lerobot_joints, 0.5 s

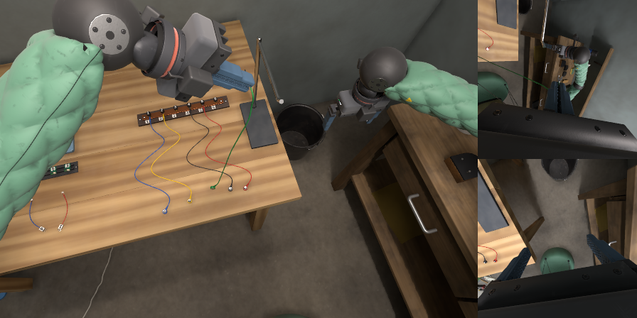R joints 101 42 -87 98 -80 99 -123, 794 -185 157, 0 0 -100, 0 -100 0, 110. L joints 123 47 -91 94 143 -70 54, 733 117 471, 4 -76 -65, 3 -64 76, 3. Torso joints 452. Camera 454 173 833, 39 -7 -92, -17 -98 0
{"right_j1.pos": 101.4, "right_j2.pos": 42.3, "right_j3.pos": -87.2, "right_j4.pos": 98.5, "right_j5.pos": -80.4, "right_j6.pos": 98.9, "right_j7.pos": -123.0, "right_grip.pos": 100, "left_j1.pos": 123.4, "left_j2.pos": 47.2, "left_j3.pos": -91.0, "left_j4.pos": 94.1, "left_j5.pos": 143.4, "left_j6.pos": -69.6, "left_j7.pos": 54.2, "left_grip.pos": 3, "t1.pos": 451.8}

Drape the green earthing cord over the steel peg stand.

{"right_j1.pos": 101.5, "right_j2.pos": 42.4, "right_j3.pos": -87.2, "right_j4.pos": 98.5, "right_j5.pos": -80.4, "right_j6.pos": 98.9, "right_j7.pos": -122.9, "right_grip.pos": 100, "left_j1.pos": 122.2, "left_j2.pos": 36.0, "left_j3.pos": -91.8, "left_j4.pos": 87.4, "left_j5.pos": 142.1, "left_j6.pos": -64.8, "left_j7.pos": 55.8, "left_grip.pos": 0, "t1.pos": 451.6}
